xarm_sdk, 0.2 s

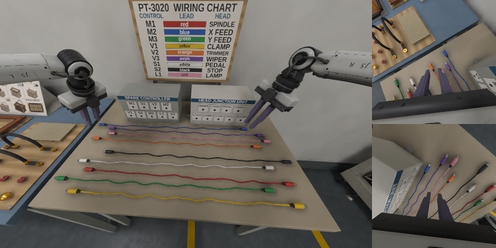R 550 -249 121, -2 27 -96, -91 -41 -10, 22. L 525 425 127, 12 38 -92, 92 -39 -4, 26. Base. Head 3 44. Camera 152 4 486, 72 4 -69, 5 -100 0
right.set_servo_cartesian([549.7, -249.3, 121.2, -174.1, 14.8, -64.2])
right.set_gripper_position(149)
left.set_servo_cartesian([525.2, 425.4, 127.5, -177.5, -23.0, 66.3])
left.set_gripper_position(175)
base.move(0.0, 0.0, 0.0)
head.move(3.1, 44.0)

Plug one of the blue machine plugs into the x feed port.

right.set_servo_cartesian([576.6, -264.5, 92.6, -174.0, 16.5, -73.0])
left.set_servo_cartesian([556.3, 454.6, 100.8, -180.1, -26.2, 75.8])
base.move(-0.1, 0.0, 0.0)
